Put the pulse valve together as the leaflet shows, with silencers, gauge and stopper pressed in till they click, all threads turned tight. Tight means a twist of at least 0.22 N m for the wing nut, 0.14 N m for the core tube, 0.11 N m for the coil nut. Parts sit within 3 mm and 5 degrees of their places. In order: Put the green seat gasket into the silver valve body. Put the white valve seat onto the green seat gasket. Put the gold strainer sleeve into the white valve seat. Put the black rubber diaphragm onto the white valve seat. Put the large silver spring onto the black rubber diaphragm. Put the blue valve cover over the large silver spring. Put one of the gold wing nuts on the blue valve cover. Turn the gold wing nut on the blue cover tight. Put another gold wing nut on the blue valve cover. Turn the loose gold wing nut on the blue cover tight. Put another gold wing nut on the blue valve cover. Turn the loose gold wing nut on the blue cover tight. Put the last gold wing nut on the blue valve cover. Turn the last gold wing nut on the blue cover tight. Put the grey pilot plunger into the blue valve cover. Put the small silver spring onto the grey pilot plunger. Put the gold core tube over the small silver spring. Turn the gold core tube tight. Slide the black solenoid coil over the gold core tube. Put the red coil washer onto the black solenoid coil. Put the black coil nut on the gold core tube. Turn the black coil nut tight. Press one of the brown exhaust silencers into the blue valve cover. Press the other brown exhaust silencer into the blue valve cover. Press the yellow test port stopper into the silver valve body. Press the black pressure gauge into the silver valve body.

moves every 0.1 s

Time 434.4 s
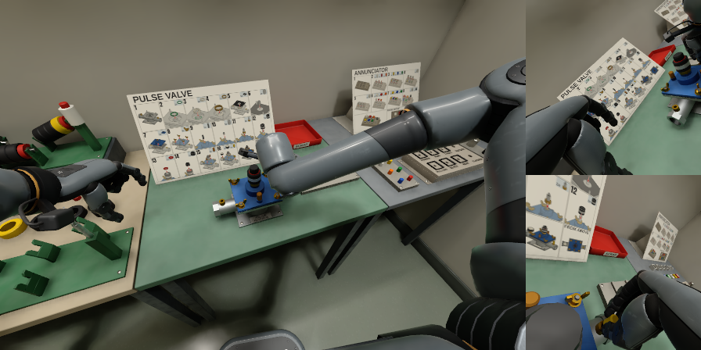C545 R517606358500600504552496585006t517534623i524557624m506557624r486543556e585523313 L428577315502598519491519402046t517496624i527411625m506456575r487460566e388516203 E492545

R500503500
R500503500
R500503500
R500503500
R500502500
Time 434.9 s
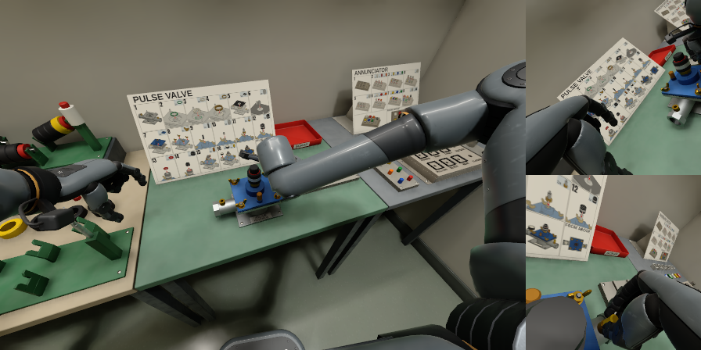C545 R517607358500600505552496585006t517534623i524557624m506557624r486543556e585524313 L428577315502598519491519402046t517496624i527411625m506456575r487460566e389516203 E492545

R500502500
R500503500t502519493
R500503499
R500502499
R500501500
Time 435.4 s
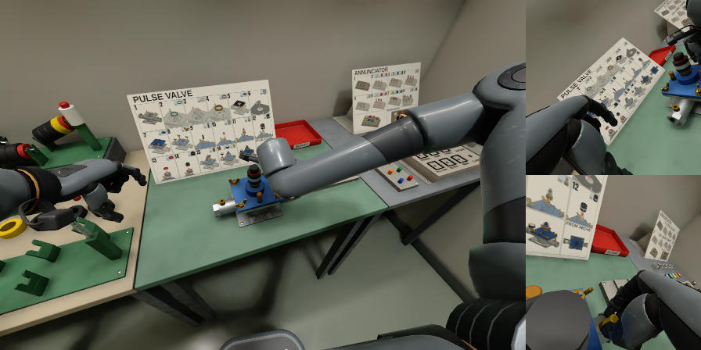C545 R517608358500600505552496585006t517534623i524557624m506557624r486543556e585524313 L428577315502598519491519402046t517496624i527411625m506456575r487460566e388516203 E492545

R500501500
hold
hold
R500503500t503528488i499485494m500486493
R500506500t504532484i499483492m500484491
R500509500t504533484
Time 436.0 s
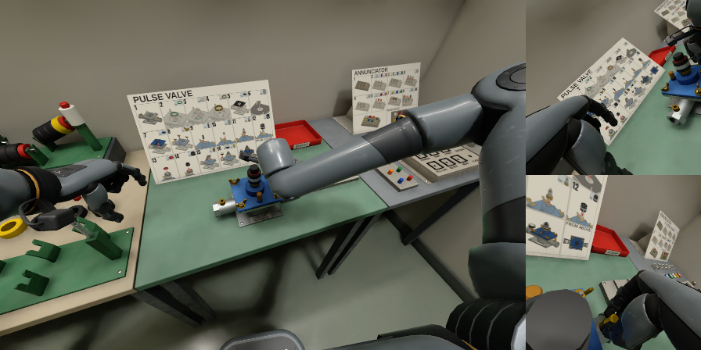C545 R517609358500600505552496585005t517535623i524556624m506557624r486543556e585525314 L428577315502598519491519402046t517496624i527411625m506456575r487460566e388516204 E492545

R501512500m500483491e497502502
R501514500
R501516500
R501516500
hold
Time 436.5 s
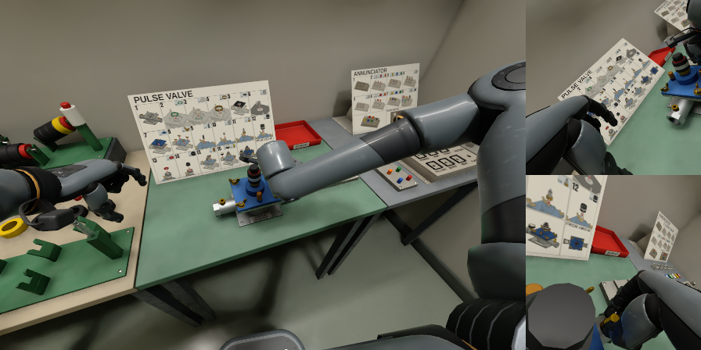C545 R517609359500600507552494585005t517536622i524556624m506558624r486543556e584525315 L428576315502598519491519402046t517496624i527411625m506456575r487460566e388516205 E492545

R501516500
R501515500
R501511500
R501506500
R501502500
R501498500
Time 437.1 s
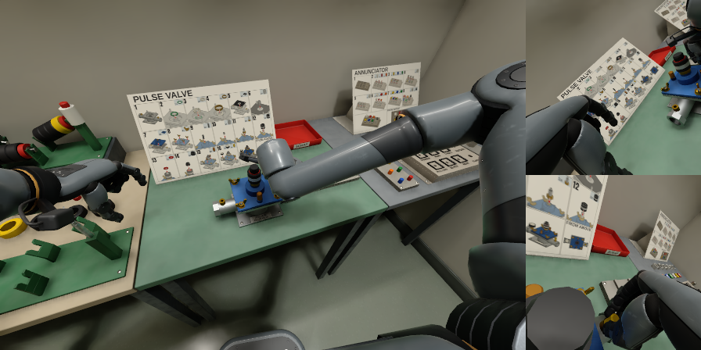C545 R517609358500600505552496585005t517536623i524557624m506558624r486543556e585524313 L428576315502598519491519402046t517496624i527411625m506456575r487460566e389516203 E492545

R501497500
hold
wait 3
Rt502517494i499491497m500491496
R501497500t500501500i500500501m500499500
R501496500t500499500i500501500m500501500
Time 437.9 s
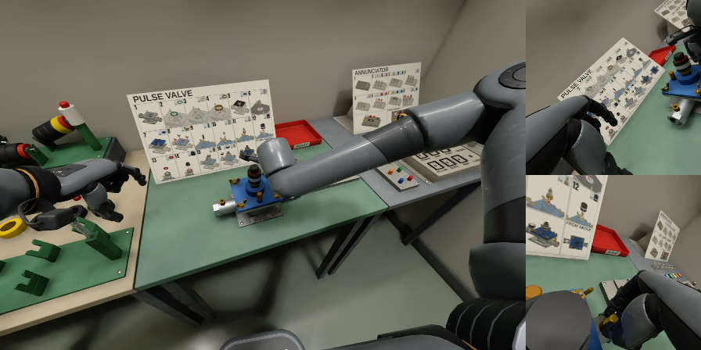C545 R517608358500600504552496585008t517533623i524558625m506558625r486543556e585524313 L428576315502598519491519402046t517496624i527411625m506456575r487460566e389516203 E492545

R500495499t500499500i500501500m500502500
R500490499t500499499i500502499m500502499
R500485499t500499499i500502499m500503499
R500481500t500493500i501508499m500508500r500499504
R500481500t500494500i501508500r500499505
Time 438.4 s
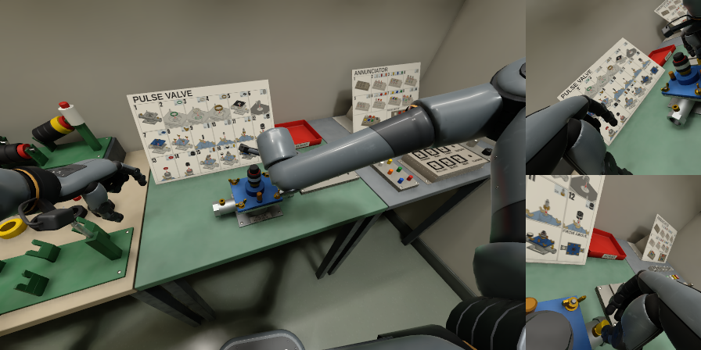C545 R517601358500600505552496585018t517529623i525563624m506565624r487542558e586522312 L428576315502598519491519402046t517496624i527411625m506456575r487460566e389516203 E492545

R500488500t500495501r500499505
Ri500502501r500499506e500494498
Rr500499505
Rr500499504
hold
Rr500500501
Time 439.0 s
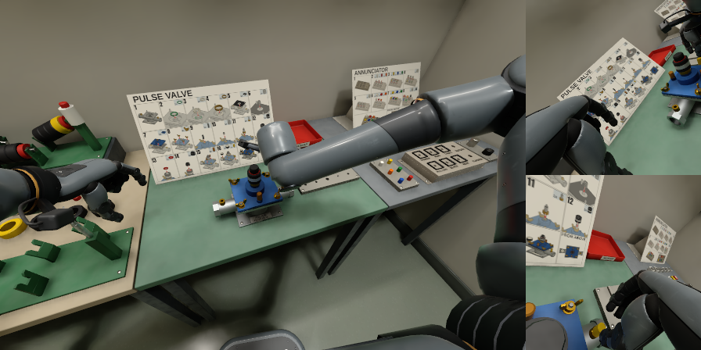C545 R517599358500600505552496585025t517526624i525567625m506568625r487540566e586519310 L428576315502598519491519402046t517496624i527411625m506456575r487460566e389516203 E492545

R500498500
R500493500
R500492500
R500495499
hold
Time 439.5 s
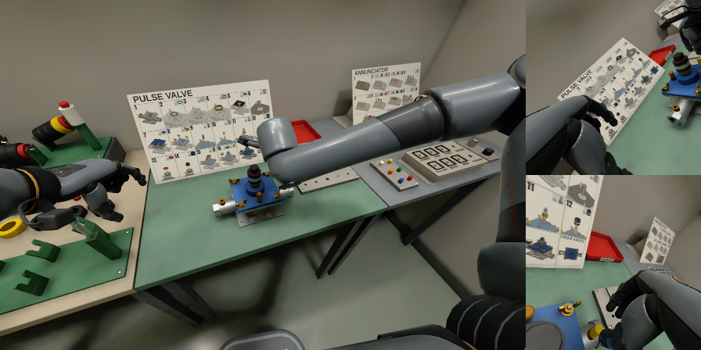C545 R517597358500600505552496585025t517526624i525567625m506568625r487541566e587518310 L428576315502598519491519402046t517496624i527411625m506456575r487460566e389516203 E492545

hold
hold
Rt500499500i500502500m500499500
Rt500491501i501511502m500493496
Rt500478502i503525502m500481479
Rt500468499i503532499m500479463
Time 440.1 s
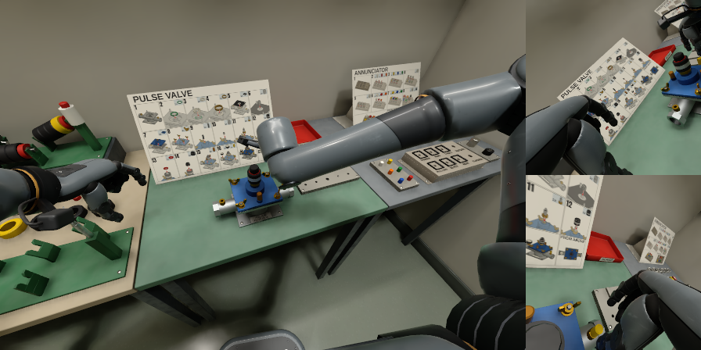C545 R517597358500600505552496585041t517512626i527585627m506554612r487541566e587518310 L428576315502598519491519402046t517496624i527411625m506456575r487460566e389516203 E492545

Rt500471497i502526497m500487460
Rt500481497m500494472
Rt500491498m500497489
Rm500499495
Ri500501500
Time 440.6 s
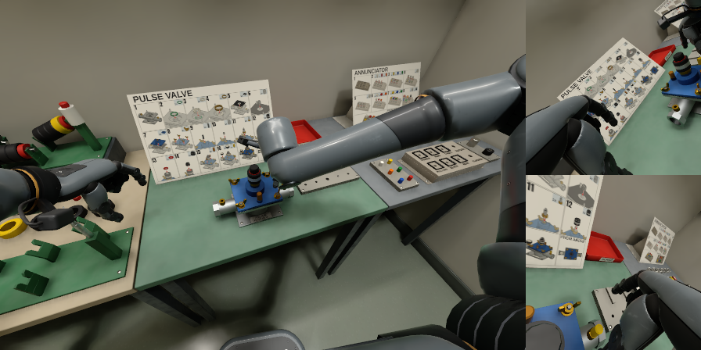C545 R517597358500600505552496585070t517488622i529605624m506544576r487541566e587518310 L428576315502598519491519402046t517496624i527411625m506456575r487460566e389516203 E492545

R497499502499496500500t500507501i499495501
R491497506499489500500t500512502i499489501m500500499
R487496509499484500500t500510501i499489500
R486496509499483500500t500511500i499491499
R486496509499482499500t500511500i499492499
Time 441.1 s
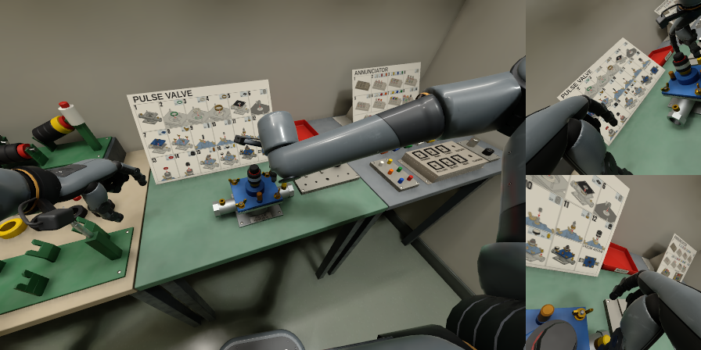C545 R512595361500600502531498595049t517502624i528591625m506544575r487541566e587519310 L428576315502598519491519402046t517496624i527411625m506456575r487460566e389516203 E492545

R486497508499482499500t500512500i499488500
R487501508499483500500t500513500i499487500
R490507507498483500500t500511500i499488500e501502500
R493509504499486500500t500510500i499490500
Rt500507500i500495500
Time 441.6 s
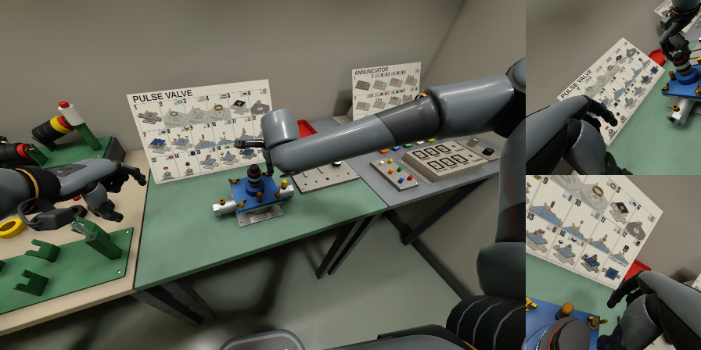C545 R506597364501600500502500600023t517519624i526573625m506544575r487541566e587520310 L428576315502598519491519402046t517496624i527411625m506456575r487460566e389516203 E492545

Rt500497500i500499500
Rt500506499i499490498m500500499r500500499
R500500500t500501500i500498500m500499500r500500501
Rt501507499i500494499m500500499r500499500
R500504500t500501500i500504501m500500501r500500501
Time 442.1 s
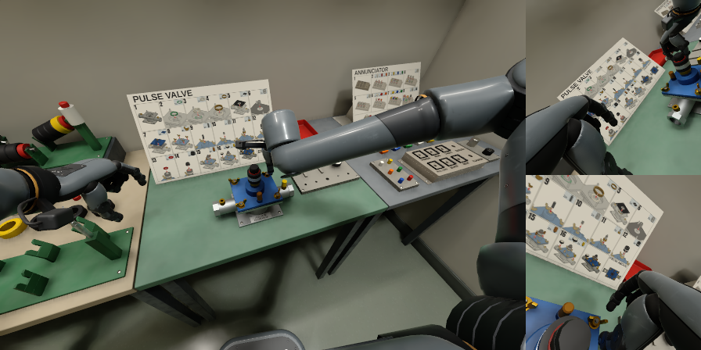C545 R506597364500600501502499600016t517523623i525567624m506544574r487540567e588520310 L428576315502598519491519402046t517496624i527411625m506456575r487460566e389516203 E492545

R500511499
R500516499
R500517499t500499500
R500513499
hold
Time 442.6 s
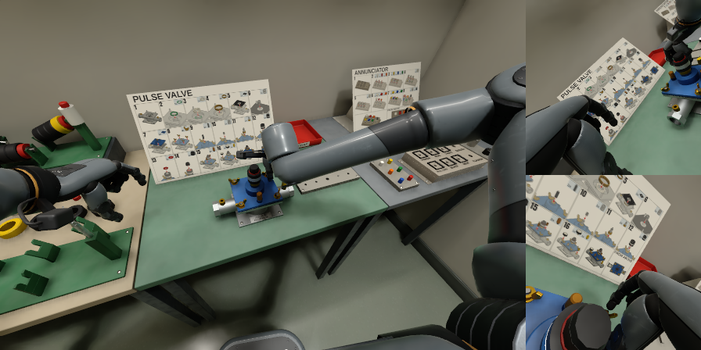C545 R506604364500600501502499600018t517522623i526571625m506544575r487540567e587523312 L428576315502598519491519402046t517496624i527411625m506456575r487460566e389516203 E492545

R500501500
hold
hold
R505500494
R508500488
R507500488
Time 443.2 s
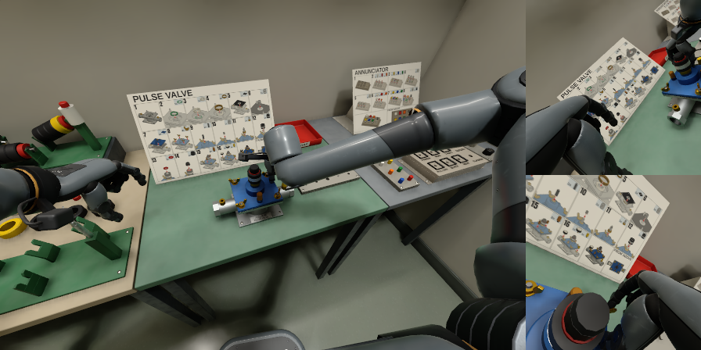C545 R508604362500600501502499600020t517522623i526573625m506544575r487540567e589524311 L428576315502598519491519402046t517496624i527411625m506456575r487460566e389516203 E492545

R504500490
R503501491i499493499e502496498
R503501491i499489498
R504501492i499485498
R504501493i498482498
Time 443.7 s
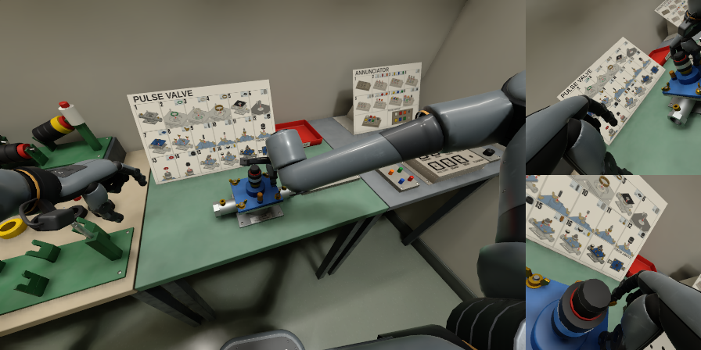C545 R509604358500600501502499600025t517522623i527583626m506544575r487540567e591523309 L428577315502598519491519402046t517496624i527411625m506456575r487460566e389516203 E492545

R504501493i498478497
Ri498476497 L502498498
R504501494i498473496 L502498498
Ri497471495
Ri497469494
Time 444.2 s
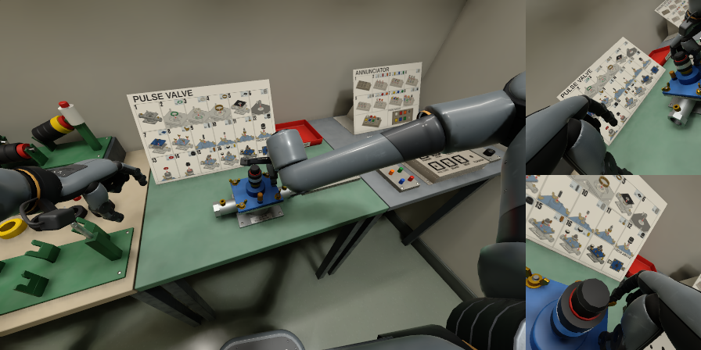C545 R509604358500600501502499600024t517522623i527582626m506544575r487540567e591523309 L428577315502598519491519402046t517496624i527411625m506456575r487460566e389516203 E492545

Ri497468493
Ri497466492
Ri497465491
Ri497464490
Ri497463489
